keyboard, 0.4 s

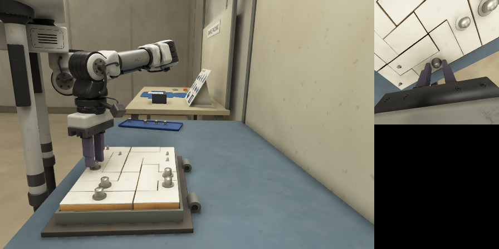R -220 240 559, 0 100 -1, -26 -1 -97, 28. Base. Camera 316, 1 25 97, 100 -3 0

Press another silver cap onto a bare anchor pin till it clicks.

> d13 r25 w36
